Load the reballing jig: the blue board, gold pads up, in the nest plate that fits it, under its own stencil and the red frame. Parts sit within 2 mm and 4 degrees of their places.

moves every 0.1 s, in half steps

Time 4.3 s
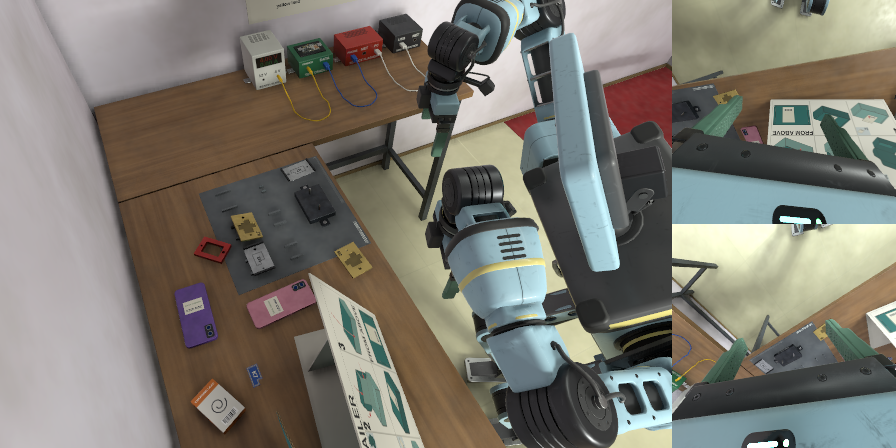C553 R557673440500600500506500400110e613629492 L553681359501600499505499400110e571644287

R500500500500500500488
R498506510500508500500
R497516526501520502500
R494530547500542504500
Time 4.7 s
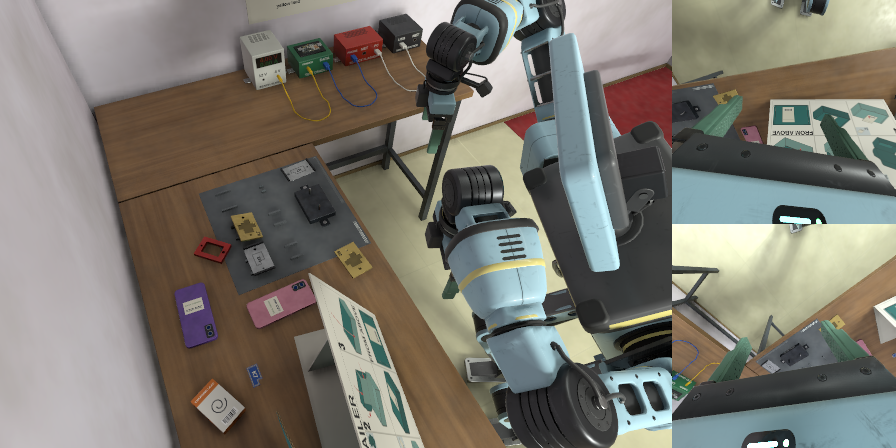C553 R556676443499600500495500400098e614630494 L553681359501600499505499400110e571644287

R493542568498564505500
R492546578499578507500
R492546578497586508500
R492544573495590509500
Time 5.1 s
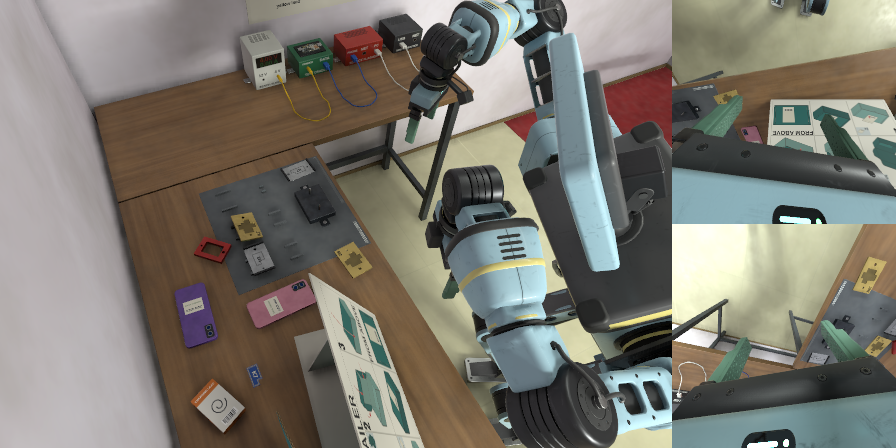C553 R554686460493600499439495421098e620639502 L553681359501600499505499400110e571644287

R493542571495592509500
R493540568495592507500
R494536565493592508500
R494536565491590509500e529544523
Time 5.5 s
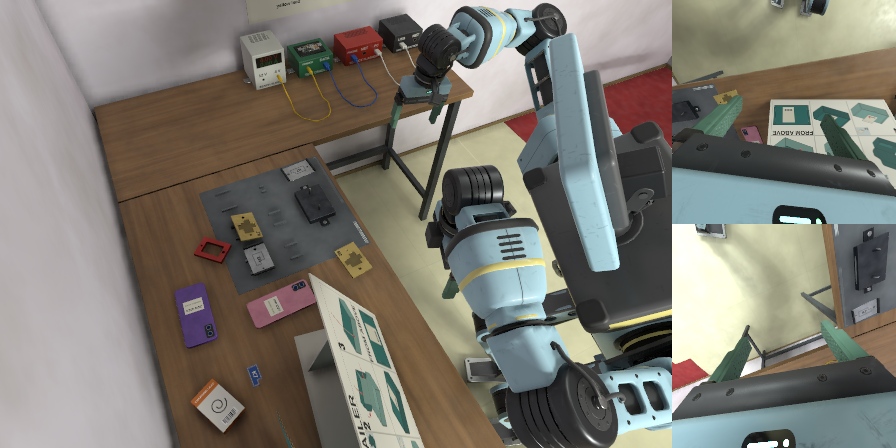C553 R553694475487599500403488479098e627650509 L553681359501600499505499400110e571644287

R496536564489590510500e530546521
R498536563489590510500e529544517
R497536562488590508500e532528511
R498536563487590509500e537504502
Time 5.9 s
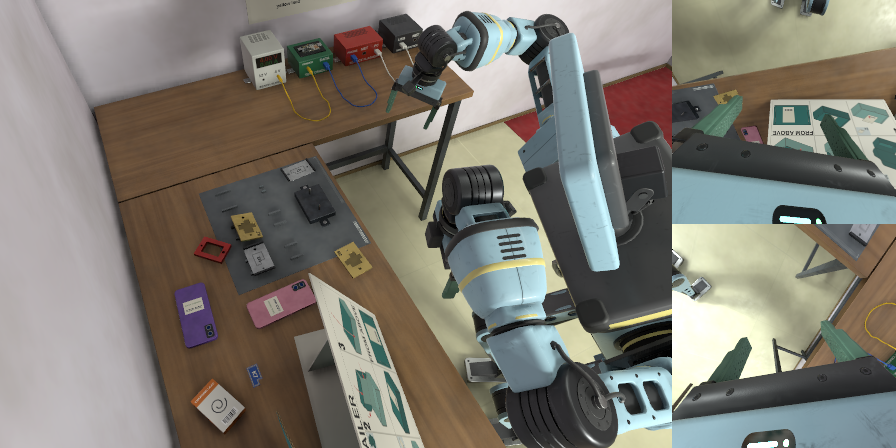C553 R552702489481598501413483547098e633659513 L553682359501600499505499400110e571644287

R500538567485590510500
R500540572483590511500
R502542575482590509500
R503542574482584509500
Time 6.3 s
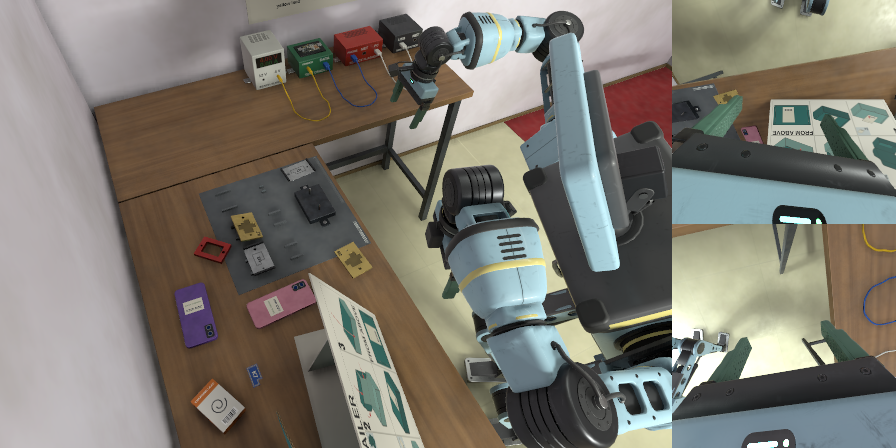C553 R552711505476597502464489593098e641656512 L553681359501600499505499400110e571644287

R505542573484576508500
R504536567486562507500
R502530555487548506500
R502522539491532504500
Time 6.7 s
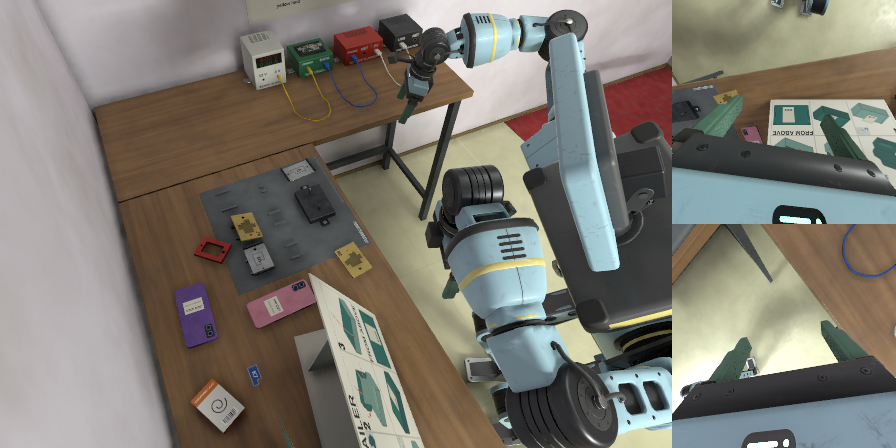C553 R552719518472596502507500600098e644655511 L553681359501600499505499400110e571644287

R502516526496518502500
R502508513499508503500
R502502504500504500500
R500500500
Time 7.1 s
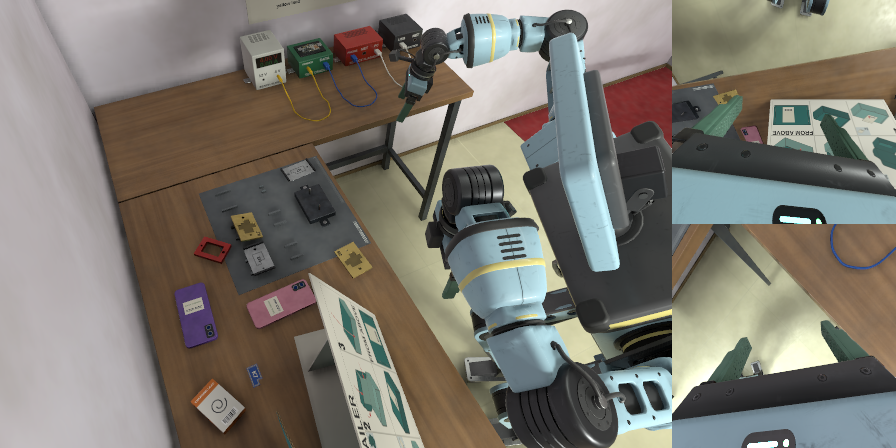C553 R553720521471596503513501599098e644655511 L553681359501600499505499400110e571644287

hold
hold
B502500504
B508500514
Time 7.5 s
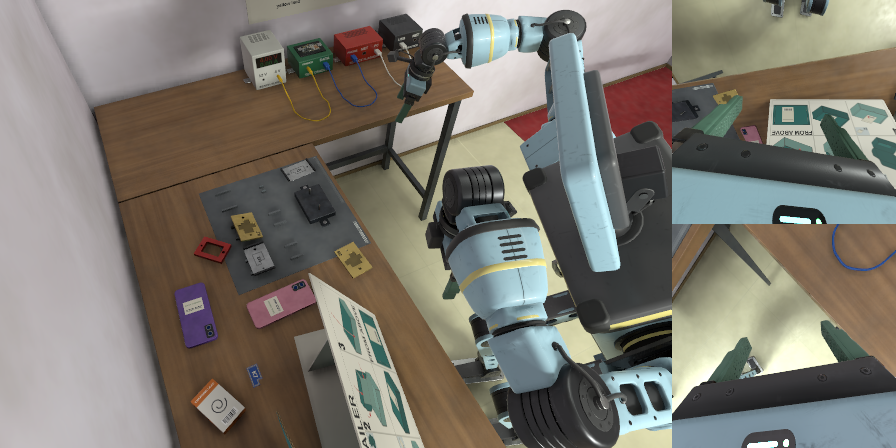C553 R551720520471596503512501599098e643655511 L553681359500600499506499400110e571644287

B516500528
B523499542
B530499553
B535500562
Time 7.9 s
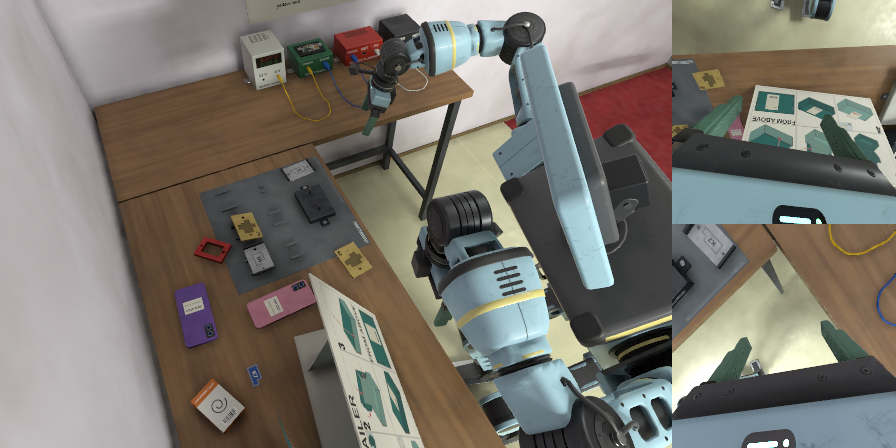C553 R521720503471596499499501600098e617655507 L544681344500600499520499402110e572644276

B538501568
B540501572
B541501574
B540501572
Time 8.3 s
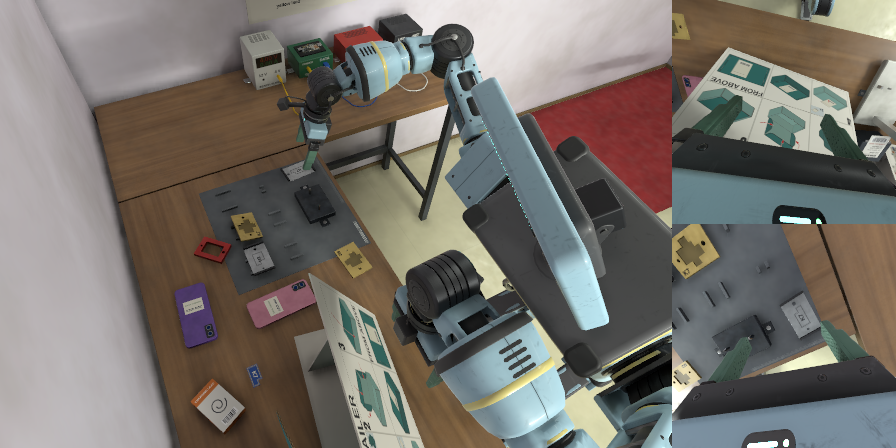C553 R477720467472596492477501597098e571655493 L535682317501600500541499409110e577644258

B537500567
B533500559
B528500550
B521500539
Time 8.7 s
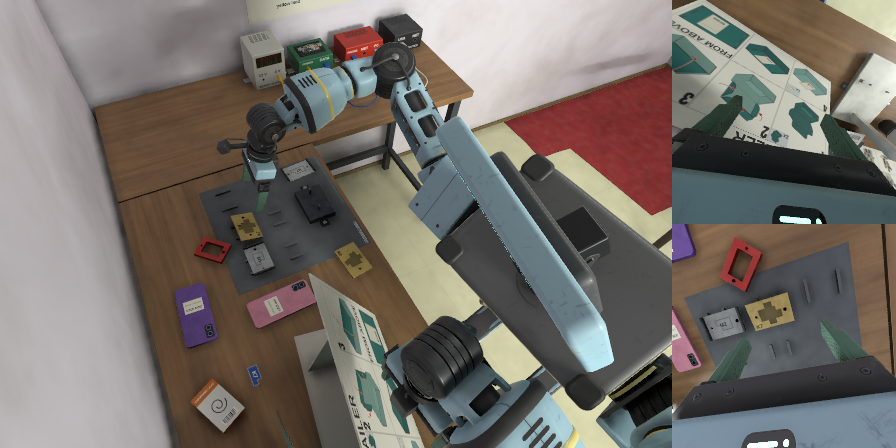C553 R452720436474596488462501592098e536655473 L533682297501600500555499416110e585644243

B514500526
B506500512
hold
hold
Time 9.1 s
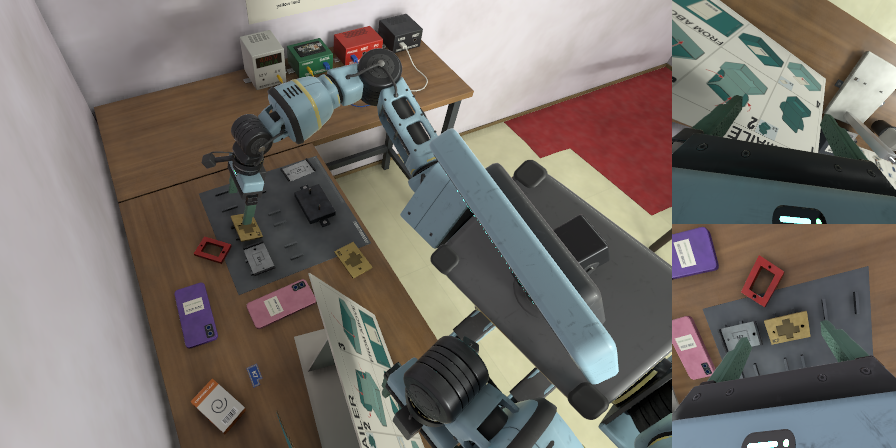C553 R446720426474596487457501590098e527655467 L533681291501600500559499419110e588644239

hold
hold
hold
hold
hold
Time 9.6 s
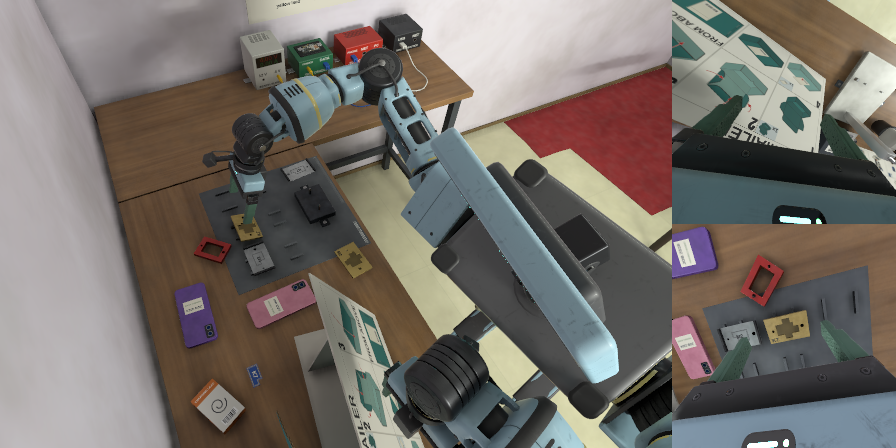C553 R446720426474596487457501590098e527655467 L533681291501600500559499419110e588644240

hold
hold
R503530501
R504560503502500499500
R504572503
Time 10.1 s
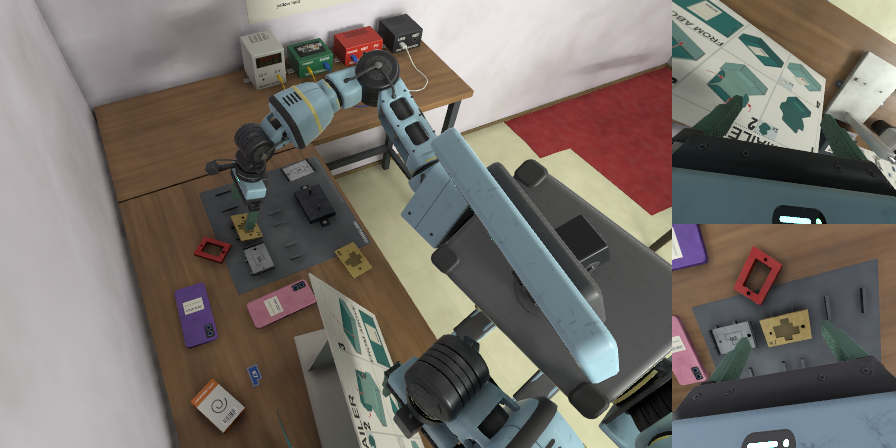C553 R446729426475596488457501590098e526656467 L533681291501600500559499419110e588644240

R503570501502498499500
R504560500
R502546499
R500530500
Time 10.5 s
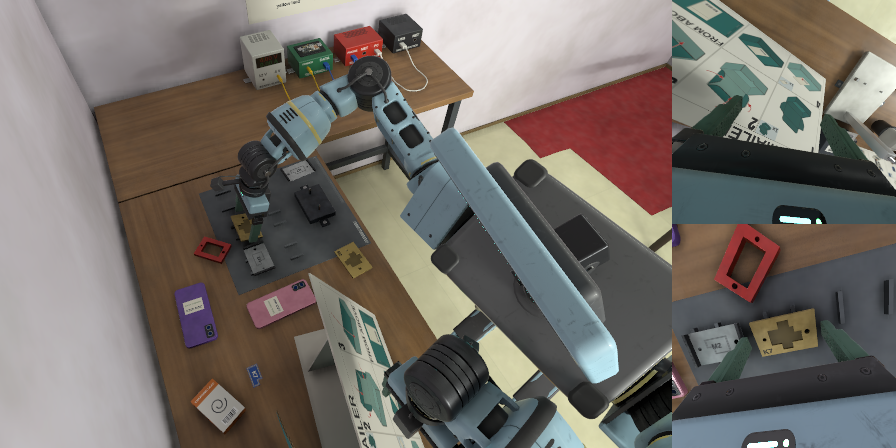C553 R446740426475596488457500590098e523659467 L533681291501600500559499419110e587644240

R501520502
R500510500
hold
hold
hold
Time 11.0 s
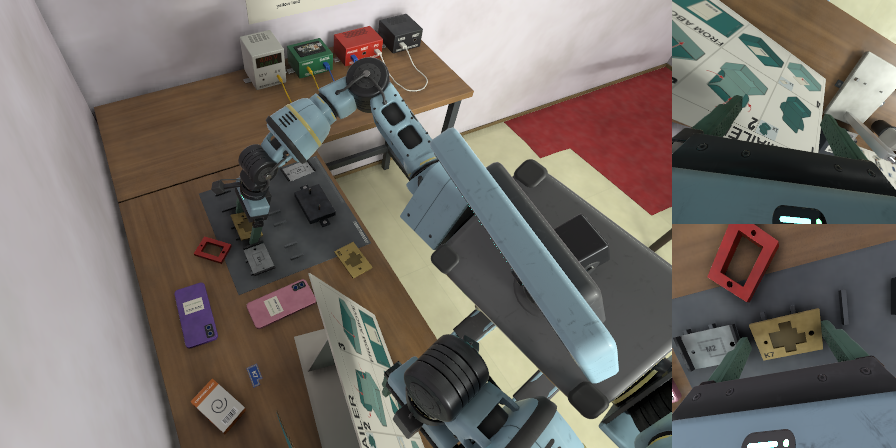C553 R446742426475596488457500590098e523660466 L533681291501600500559499419110e588644240

R500498500500500500483
hold
R500500500
hold
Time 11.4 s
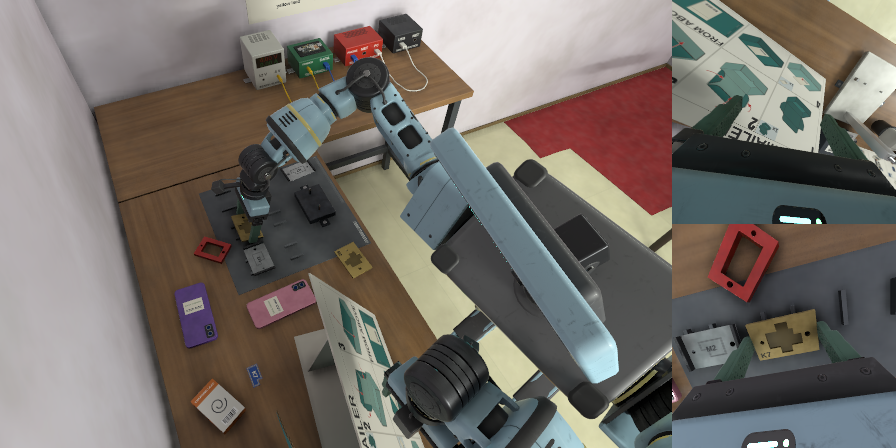C553 R446742426475596488457500590087e523660466 L533681291501600500559499419110e588644240

R508488503
R521464510500500500494
R545450523501500497500
R576452536503500492500e567448509
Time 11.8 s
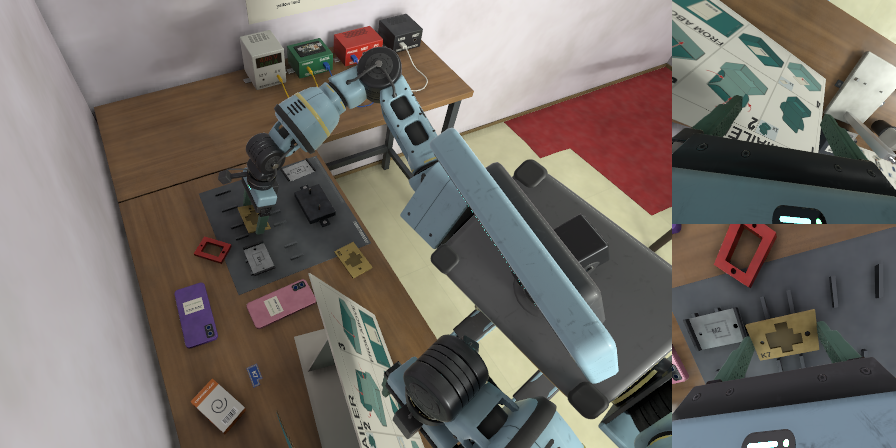C553 R454735430476597489457500590087e528654467 L533681291501600500559499419110e588644240

R596460546505500487500e580446509
R609468553509500482500e584448503
R614476555510500479500
R619484555510500479500
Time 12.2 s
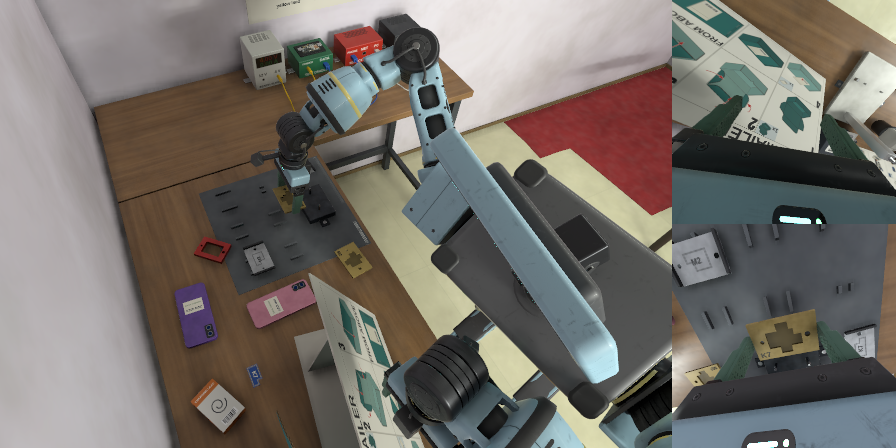C553 R477728441488599495457500590087e547642468 L533682291501600500559499419110e587644240

R614492550508500480500
R604504544507500483500
R581512533506500486500e550486493
R556514523505500491500e532494497
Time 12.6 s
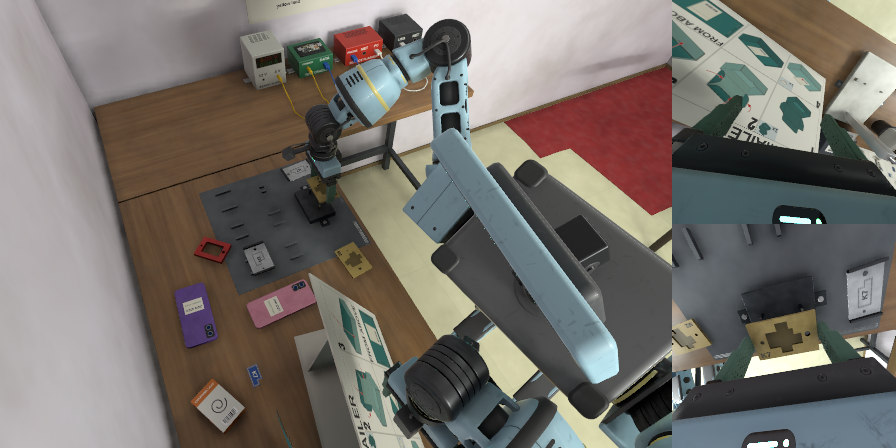C553 R497730450499600499457500590087e562636466 L533682291501600500559499419110e588644240

R531510514
hold
R503502501
hold
hold
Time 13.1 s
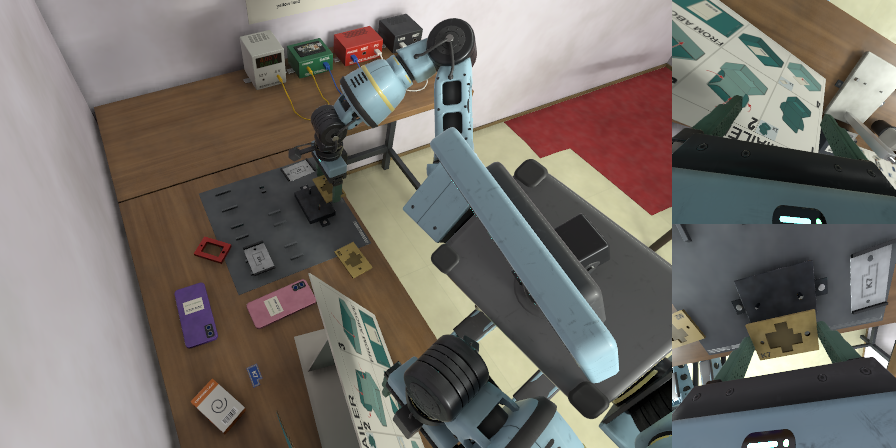C553 R500731451500600500457500590087e564636466 L533681291501600500559499419110e588644240

hold
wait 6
R477508489
R454514480498500501500
R452516479496500502500
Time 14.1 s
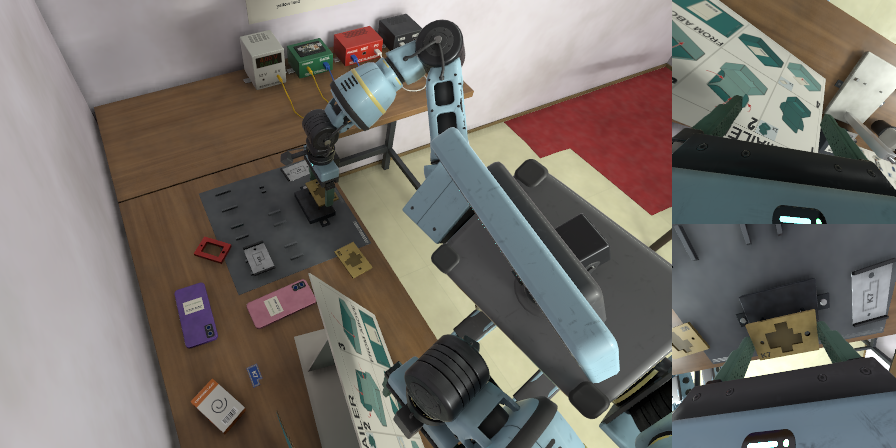C553 R494733448499600499457501590087e558637466 L533682291501600500559499419110e588644240

R463514485
R480514492
R494516496
R500522500
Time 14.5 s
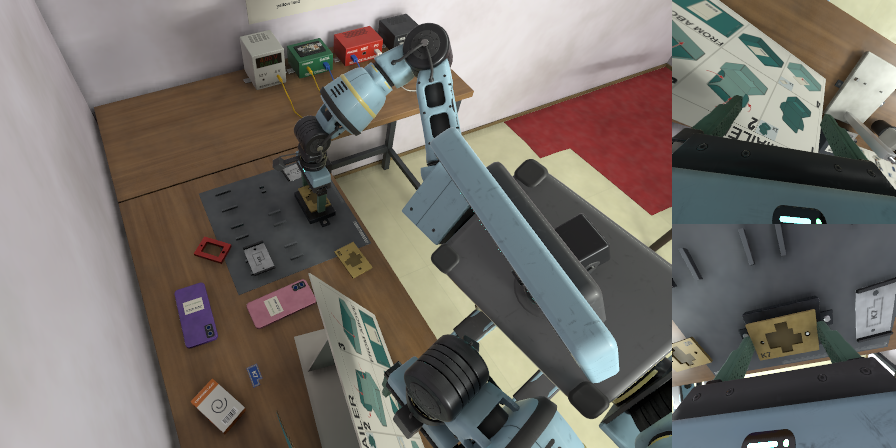C553 R490736447499600498457501590087e552639467 L533681291501600500559499419110e588644240

R500526500
R500522500
R500514500
hold
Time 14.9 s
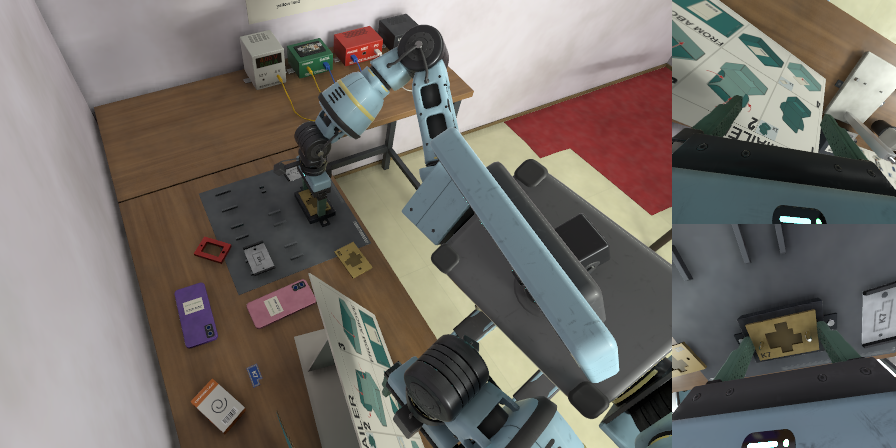C553 R490740447499600498457501590087e550640468 L533681291501600500559499419110e588644240

hold
hold
R500502500500500500512
hold
hold
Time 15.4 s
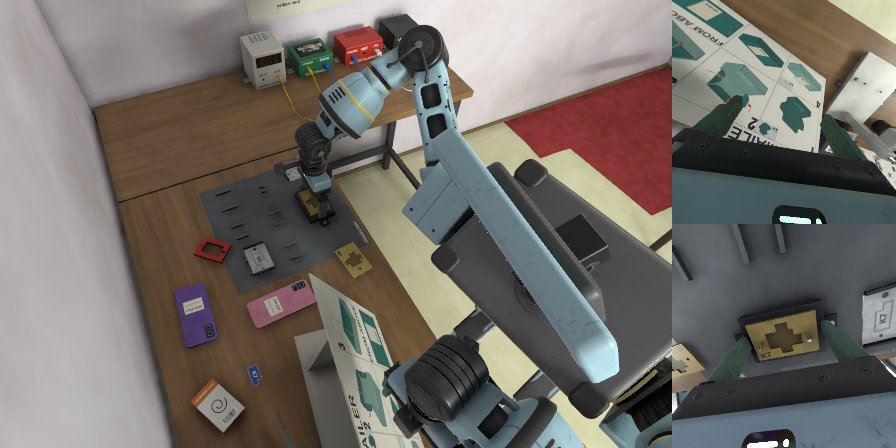C553 R490740447498600498457501590099e550641468 L533681291501600500559499419110e588644240

hold
R500488500
R500466500
R496452484500510500500
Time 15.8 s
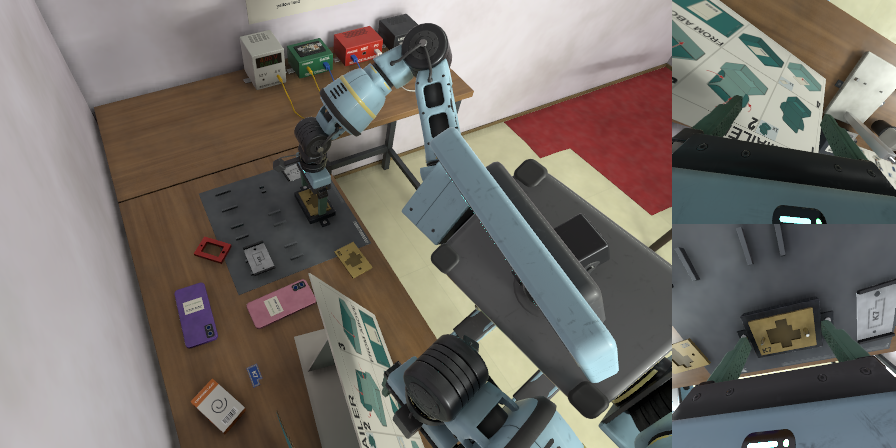C553 R490735446498600498458501591099e552639467 L533681291501600500559499419110e588644240

R491452455500524500500e499484489
R481462425500542500460
R469476397500556500460
R465488384499566498460
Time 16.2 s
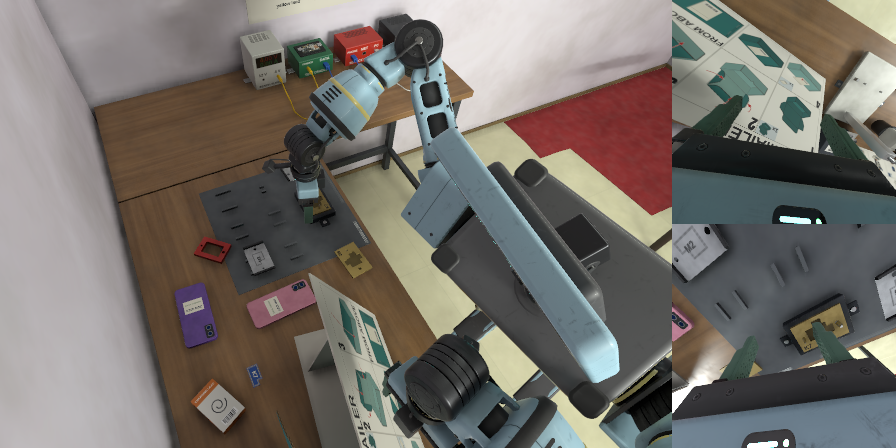C553 R486728431498600499485501599077e546635463 L533681291501600500559499419110e588644240

R462498383499572498463
R461504385500576500500
R461508385500576500500
R460510384498576501500e406494428
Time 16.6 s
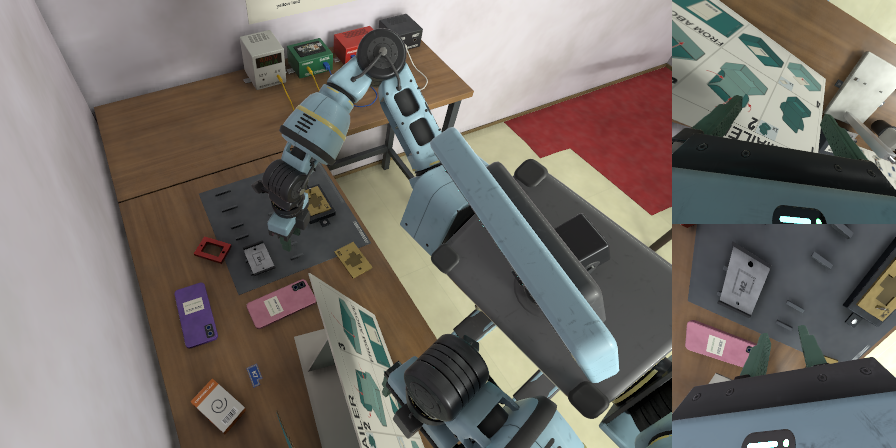C553 R477729403500600500546500589040e525634452 L533681291501600500559499419110e588644240

R461512385498574501500e414488411
R462512387498568501500
R464512386498562501500e430500408
R469510393499552503500e436518425
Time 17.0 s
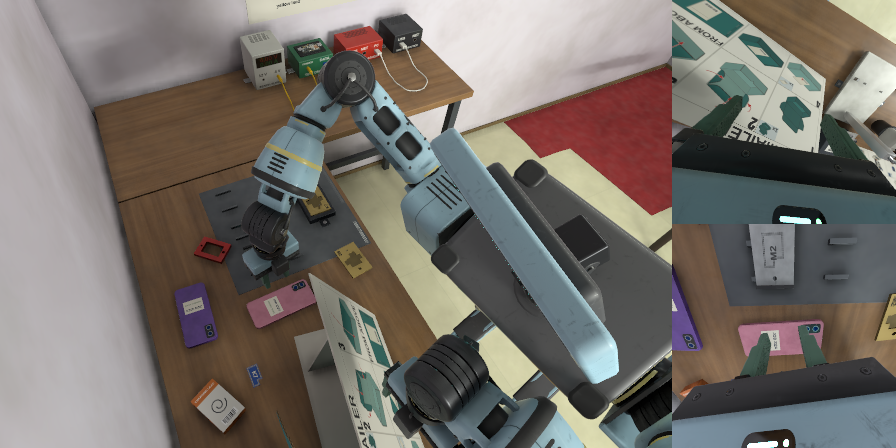C553 R470732378501600500583500557040e507632432 L533681291501600500559499419110e587644240

R475508410501538502500e447528448
R478504419498524501500e455532458
R476502411498512501500e454538452
R477502395e452542439
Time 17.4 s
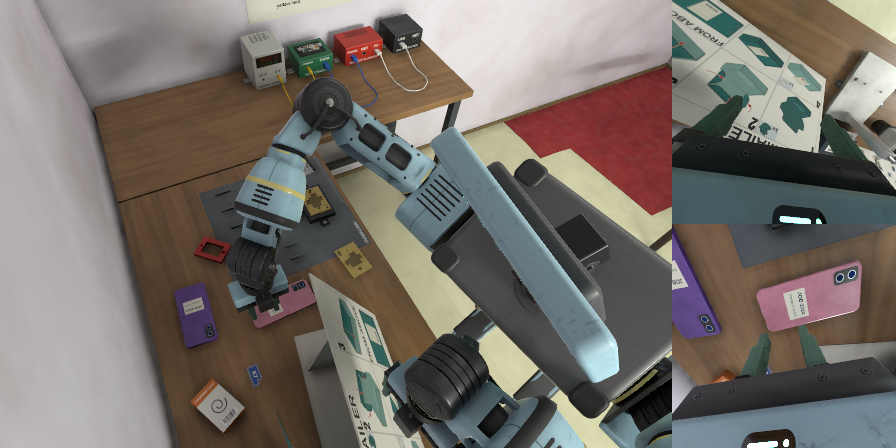C553 R465732358500600500590499543040e496639420 L533681291501600500559499419110e588644240

R478502384e451550428
R482498382e456552426
R486496395e466548432
R490496418e477538444
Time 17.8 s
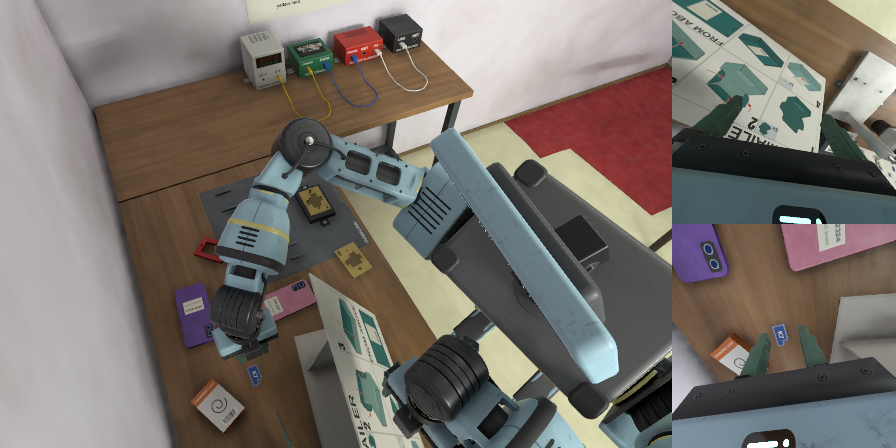C553 R462732334501600500590499543040e487649404 L533681291501600500559499419110e588644240

R495496449e488524466
R497498472e494514483
R498500487e496512496
R499498494e496512500
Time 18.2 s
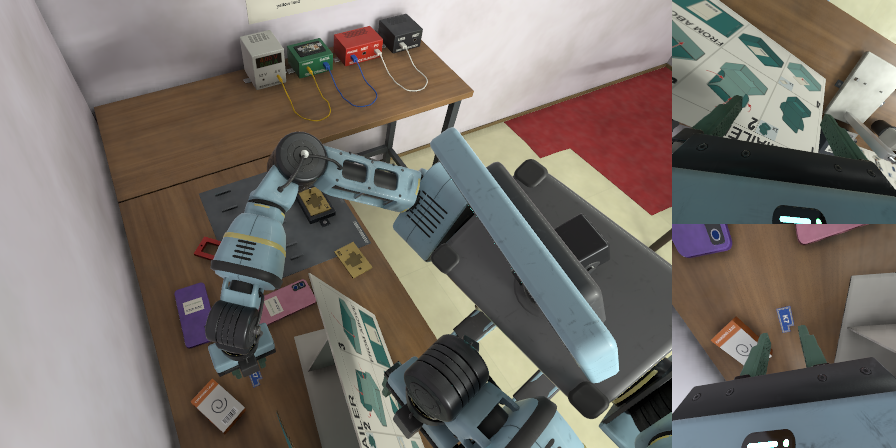C553 R462732329500600500590500544040e485653399 L533682291501600500559499419110e587644240

R499500498e497508504
hold
hold
hold
hold
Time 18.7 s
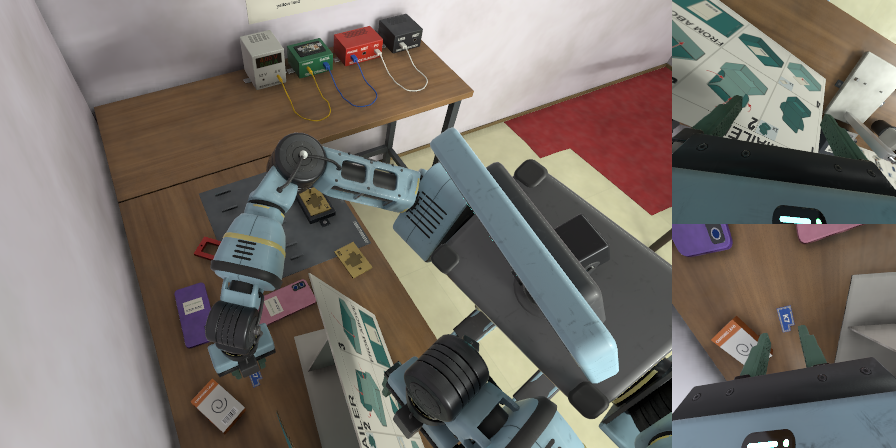C553 R462732329500600500590500544040e484654399 L533681291501600500559499419110e588644240

R504528503
R507556505
R505560506
R502548504e491528500
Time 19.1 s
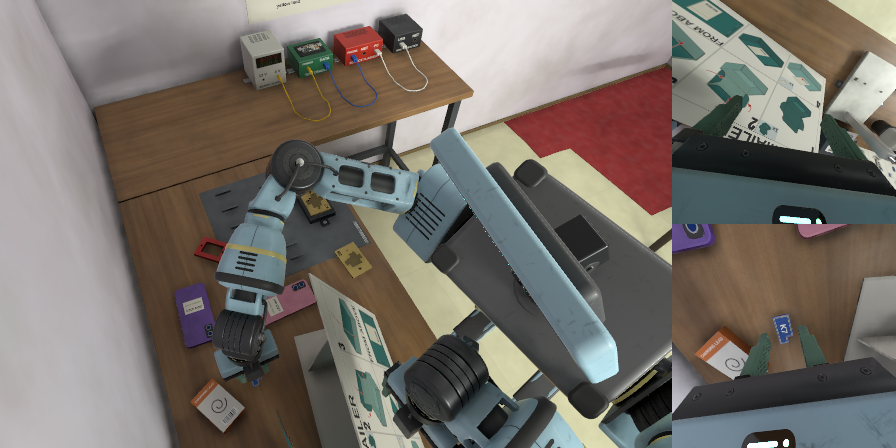C553 R463741329500600500590500544040e483658398 L533682291501600500559499419110e588644240

R500532500e491530504
R500518500e495520503
R500506500e497510504
hold
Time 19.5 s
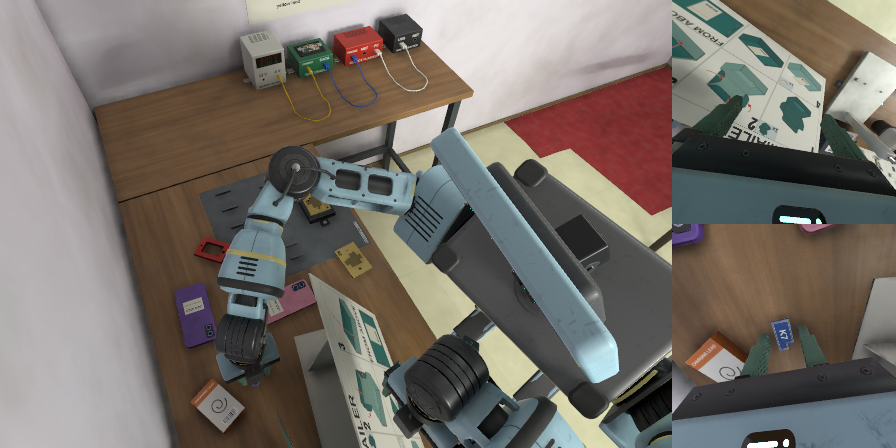C553 R463745329500600500590500544040e482662399 L533681291501600500559499419110e588644240

R500502500
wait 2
R500500500
R500496500
hold
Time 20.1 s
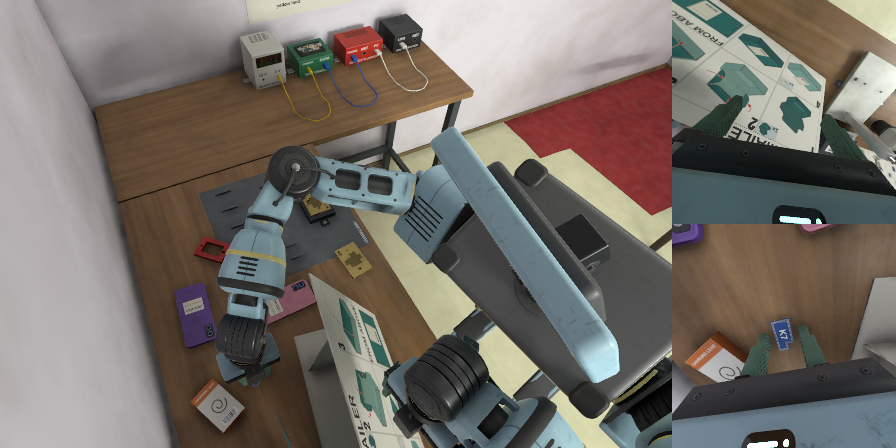C553 R463745329500600500590500544040e482662399 L533682291501600500559499419110e588644240

hold
R500500500500500500478
hold
hold
